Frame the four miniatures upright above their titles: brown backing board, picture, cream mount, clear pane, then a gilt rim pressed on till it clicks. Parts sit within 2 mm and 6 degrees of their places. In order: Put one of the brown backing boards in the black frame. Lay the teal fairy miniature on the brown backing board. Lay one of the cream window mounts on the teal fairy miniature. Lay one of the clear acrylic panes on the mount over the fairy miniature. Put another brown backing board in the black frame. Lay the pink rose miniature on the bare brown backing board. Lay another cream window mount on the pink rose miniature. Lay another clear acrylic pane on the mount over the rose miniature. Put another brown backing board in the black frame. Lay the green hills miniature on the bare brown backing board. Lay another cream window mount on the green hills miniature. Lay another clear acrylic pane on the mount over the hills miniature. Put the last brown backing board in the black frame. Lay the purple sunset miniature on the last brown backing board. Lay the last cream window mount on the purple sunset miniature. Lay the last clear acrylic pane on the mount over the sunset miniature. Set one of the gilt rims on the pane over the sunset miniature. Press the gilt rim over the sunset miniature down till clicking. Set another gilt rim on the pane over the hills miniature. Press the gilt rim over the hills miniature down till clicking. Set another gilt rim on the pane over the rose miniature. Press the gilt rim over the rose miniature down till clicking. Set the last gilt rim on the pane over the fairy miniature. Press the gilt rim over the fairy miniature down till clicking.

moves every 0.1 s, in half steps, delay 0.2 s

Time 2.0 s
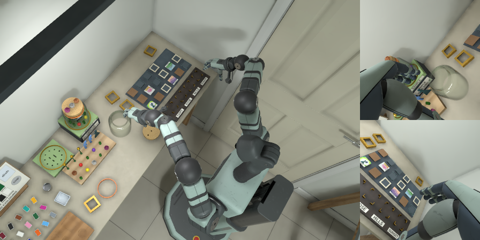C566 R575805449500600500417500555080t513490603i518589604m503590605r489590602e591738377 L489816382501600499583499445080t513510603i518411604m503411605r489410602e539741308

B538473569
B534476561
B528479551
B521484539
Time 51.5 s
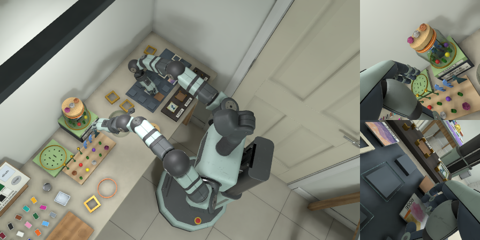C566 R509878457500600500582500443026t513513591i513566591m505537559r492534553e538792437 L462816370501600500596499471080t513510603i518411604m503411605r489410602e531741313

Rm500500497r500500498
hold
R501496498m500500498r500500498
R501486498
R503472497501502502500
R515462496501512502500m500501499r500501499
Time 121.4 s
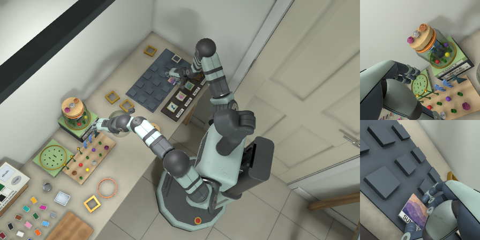C566 R543877476500600500418500557026t513512591i514565592m505537555r492534549e568762448 L462816370501600499596499471080t513510603i518411604m503411605r489410602e531741313

R573470514
R592488521
R600498523
R598500523501502502500
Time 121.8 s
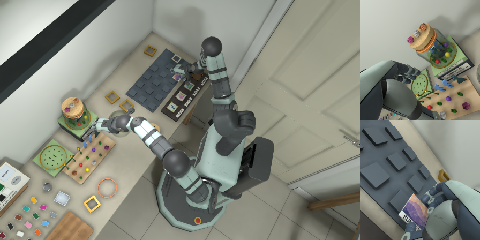C566 R554870478500600500418500557026t513512591i513565592m505537554r492535549e578758449 L462816370501600500596499471080t513510603i518411604m503411605r489410602e531741313

R592500521
R580502516
R553510510
R526514503
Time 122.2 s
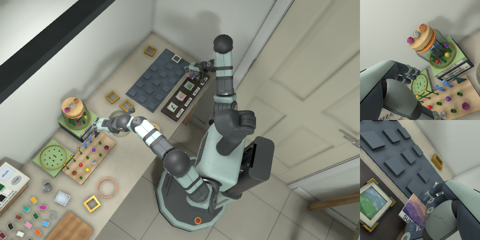C566 R574870484499600500418499558026t513512591i513565592m505537554r492535549e589761454 L462816370501600499596499471080t513510603i518411604m503411605r489410602e531741313

R508510500
hold
hold
hold
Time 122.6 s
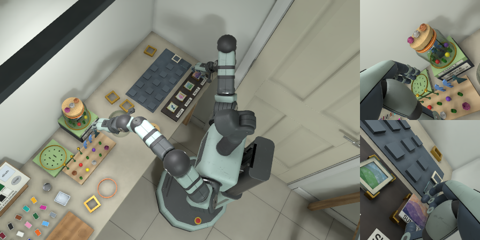C566 R579873485499600500418499558026t513512591i513565592m505537554r492535549e591763456 L462816370501600500596499471080t513510603i518411604m503411605r489410602e531741313

R502500499499500498500
R502504499
R501508498
R501512498
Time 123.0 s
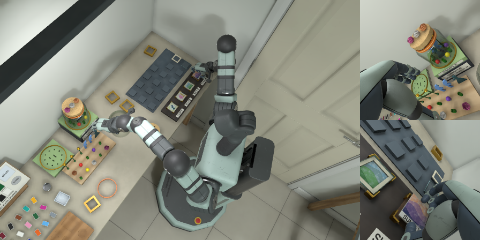C566 R579873485500600500418500558026t513512591i513565592m505537554r492535549e591763456 L462816370501600500596499471080t513510603i518411604m503411605r489410602e531741313

R501512498
R501510498
R501506498
hold
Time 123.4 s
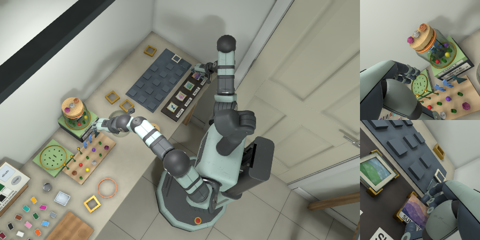C566 R579876485500600500418500558026t513512591i513565592m505537554r492535549e592765458 L462816370501600500596499471080t513510603i518411604m503411605r489410602e531741313

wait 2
Rt500502499i500498499
Rt500499500i500499500
Ri500501500
Rt499499500
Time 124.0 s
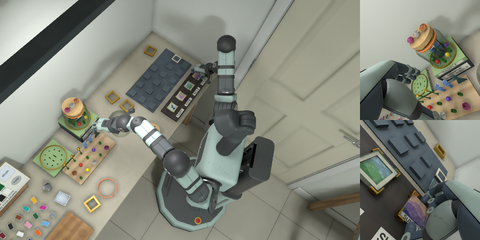C566 R579877485500600500418500558026t513512591i513565592m505537554r492535549e592766458 L462816370501600500596499471080t513510603i518411604m503411605r489410602e531741313

Rt500498500i500503500m500500501r500500501
Rt499495503i499506502m500500504r500499504
Rt500495503i500506503m500500505r500499505
Ri500504503m500500505r500499504
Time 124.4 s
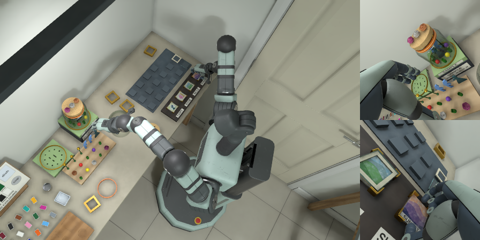C566 R579877485500600500418500558030t513510592i513568592m505537556r492535550e592766458 L462816370501600500596499471080t513510603i518411604m503411605r489410602e531741313

Rm500500504r500500503
hold
R501492498
R501480498m500500501
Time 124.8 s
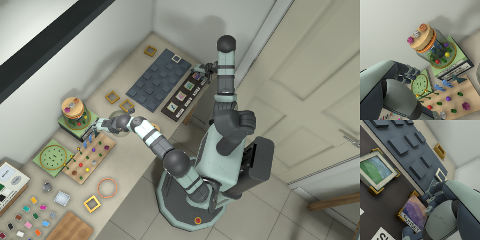C566 R579877485500600500418500558036t513506594i513572595m505537561r492534555e592766458 L462816370501600500596499471080t513510603i518411604m503411605r489410602e531741313

R488470510
R467468530
R446476551
R432488566500498500500
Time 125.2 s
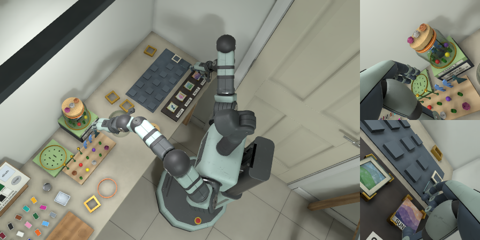C566 R576872488500600500418500558036t513506594i513572595m505537562r492534555e589762455 L462816370501600500596499471080t513510603i518411604m503411605r489410602e531741313

R426496574
R424498574
R427500569
R433500563
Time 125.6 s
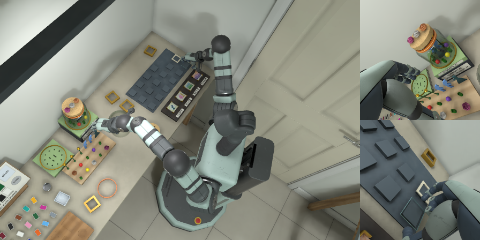C566 R561870503500600499418501557036t513506594i513572595m505537562r492534555e583765456 L462816370501600499596499471080t513510603i518411604m503411605r489410602e531741313

R449506548
R470512527
R490514509
R498506501
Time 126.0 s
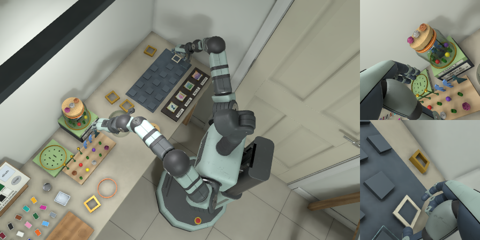C566 R549872514501600499418501557036t513506594i513572595m505537562r492534555e580771459 L462816370501600500596499471080t513510603i518411604m503411605r489410602e531741313

hold
hold
hold
R501508496
R499518496
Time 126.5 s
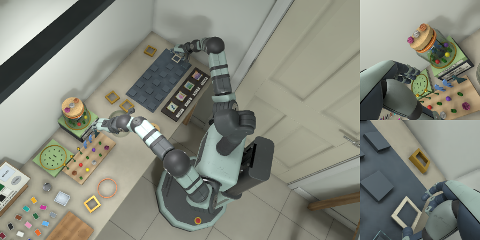C566 R549873514500600500418500557036t513506594i513572595m505537562r492534555e580772459 L462816370501600500596499471080t513510603i518411604m503411605r489410602e531741313

R501522496502500499500
R501520498
R501512498
hold
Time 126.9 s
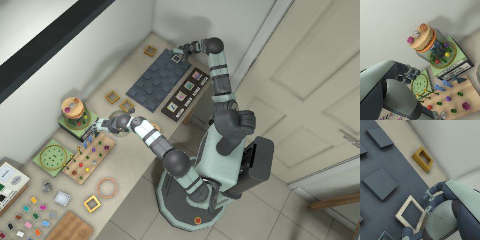C566 R549877514501600500418500557036t513506594i513572595m505537562r492534555e580775461 L462816370501600500596499471080t513510603i518411604m503411605r489410602e531741313

hold
Rt500501499i500499498
Rt500505496i500496496
Ri500496497
Rt500505498i500496498
Rt500504500i500496500
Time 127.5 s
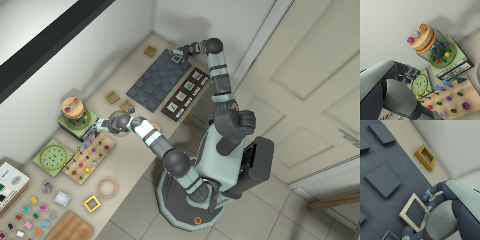C566 R549878514501600501418500557031t513509592i513569592m505537562r492534555e580776461 L462816370501600500596499471080t513510603i518411604m503411605r489410602e531741313

Rt501505500i501495500
Ri501495500
Rt500501499i500498499
Rt500503499i500496499m500500498r500500498
